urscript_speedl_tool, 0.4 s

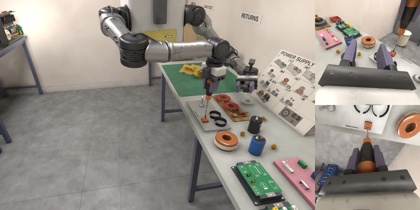R 230 384 781, -2 100 1, 52 2 -86, 29. L 404 413 829, -50 1 -87, -85 21 49, 46. Base. Camera 1429, 0 52 85, 100 0 0

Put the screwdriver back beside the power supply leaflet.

speedl(in_tool([0.000, 0.000, -0.006, 0.00, 0.00, 0.00]), a=5) # right
rq_move(254) # right
speedl(in_tool([0.000, 0.000, 0.000, 0.00, 0.00, 0.00]), a=5) # left
rq_move(129) # left
set_base([0.000, 0.000, 0.000])
